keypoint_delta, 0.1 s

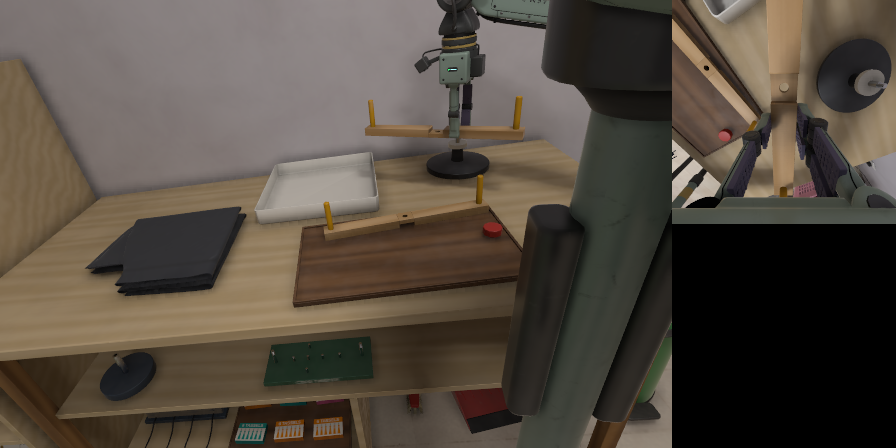R 221 254 770, 0 100 -1, 50 1 86, 29. Base. Camera 417, -8 51 86, 99 15 0

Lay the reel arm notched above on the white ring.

R523502548513502529489500476 B500500500
